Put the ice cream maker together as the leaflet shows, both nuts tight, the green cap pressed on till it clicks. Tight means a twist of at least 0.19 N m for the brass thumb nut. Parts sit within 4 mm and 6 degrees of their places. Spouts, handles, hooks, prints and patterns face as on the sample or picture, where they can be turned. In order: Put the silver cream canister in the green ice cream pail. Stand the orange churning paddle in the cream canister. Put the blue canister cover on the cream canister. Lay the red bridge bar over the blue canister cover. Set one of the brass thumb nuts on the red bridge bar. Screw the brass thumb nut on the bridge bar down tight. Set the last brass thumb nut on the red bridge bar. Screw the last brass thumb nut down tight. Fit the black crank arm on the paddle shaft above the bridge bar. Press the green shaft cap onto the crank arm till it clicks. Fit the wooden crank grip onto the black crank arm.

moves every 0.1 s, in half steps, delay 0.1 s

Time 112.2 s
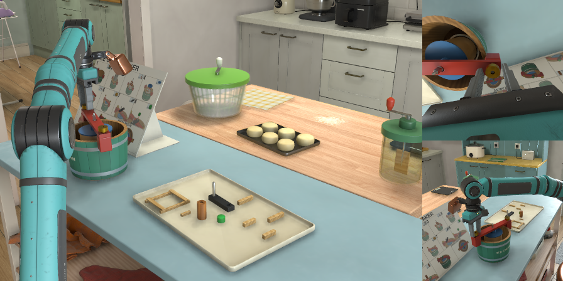C523 R400635638500600499432501574037

R500496496502362502500
R502496496500362502500
R502496496500362500500
R500498498500362500500
R500498498500362500500
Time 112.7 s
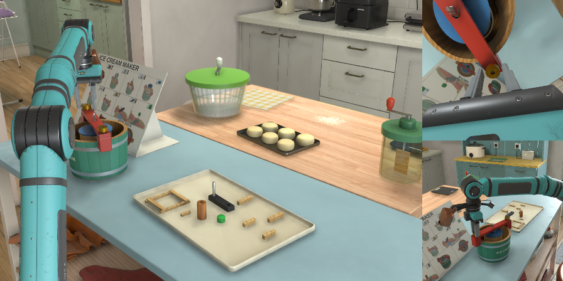C523 R400635638501600500402500478037

R500496496500362502500
R502496496500362502500
R500496496500362502500
R500496498500362500500
R500496498500362500500
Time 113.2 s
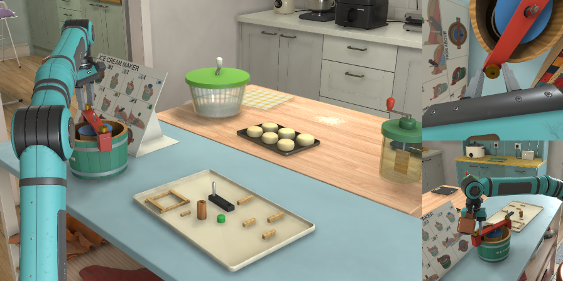C523 R400635638500600500470500405037

R500496498500362500500
R500496496500362500500
R500496496500362500500
R500496498498362500500
R500496498498376500500
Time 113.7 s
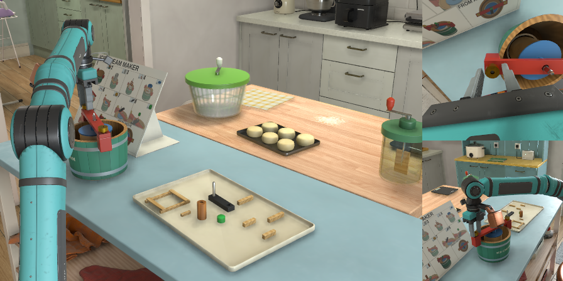C523 R399635638500600501567501426037

R500498498498396500487
R500498496500430500500
hold
hold
hold
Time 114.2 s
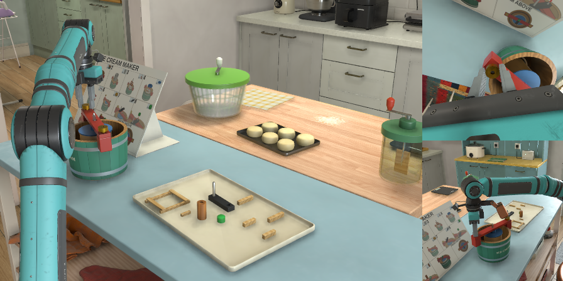C523 R399635638500600500598500478027

R500496496500500500496
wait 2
R500496496500504500500
R500496496500526500500
R500496496500554500500
R500496496500588500500
R500498496500612500500
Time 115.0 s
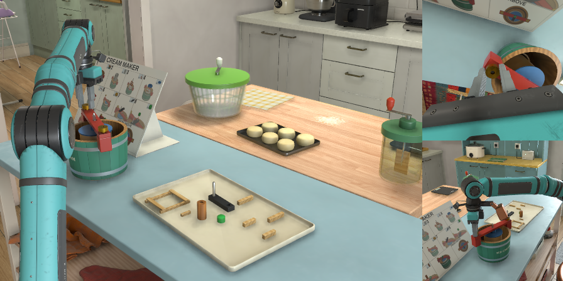C523 R400635638500600500591500460027

R500498496500628500500
R500498496500634500500
R500498496500634500500
R500498496500634500500
R500498496500634500500
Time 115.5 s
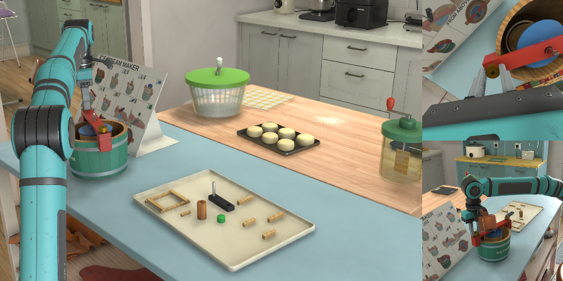C523 R400635638500600500519500402027

R500498498500634500500
R500498498500634500500
R500498498500634500500
R500498498500634500500
R500498498500634500500
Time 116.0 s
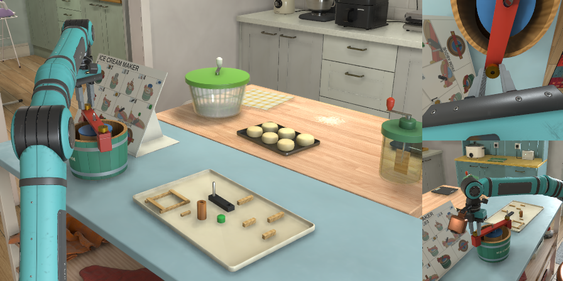C523 R400635638500600500427500432027

R500498498500634500500
R500498498500634500500
R500498498500634500500
R500498498500634498500
R500498498500634498500
